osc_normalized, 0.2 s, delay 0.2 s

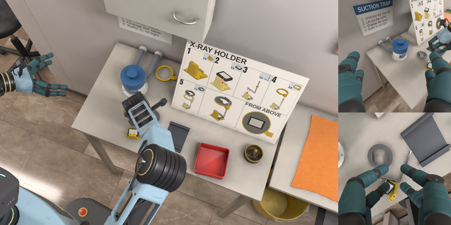R 519 -105 83, 17 -5 -98, -50 -86 -5, 19, tips 19 -17 131, 19 17 131, -19 17 131, -19 -17 131. L 472 207 255, 74 -52 -43, -58 -82 0, 112, tips 19 66 131, 19 -66 131, -19 -66 131, -19 66 131. Base. Camera 154 -375 1252, 34 18 -92, 46 -89 0

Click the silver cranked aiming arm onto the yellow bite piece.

[-0.027, -0.014, -0.051, 0.060, 0.070, -0.154, 0.67, 0.000, 0.000, 0.000, 0.000, 0.000, 0.000, 0.000, 0.000, 0.000, 0.000, 0.000, 0.000, 0.000, 0.000, 0.000, 0.000, 0.000, 0.000, -1.00, 0.000, 0.000, 0.000, 0.000, 0.000, 0.000, 0.000, 0.000, 0.000, 0.000, 0.000, 0.000, 0.000, 0.000, 0.000]
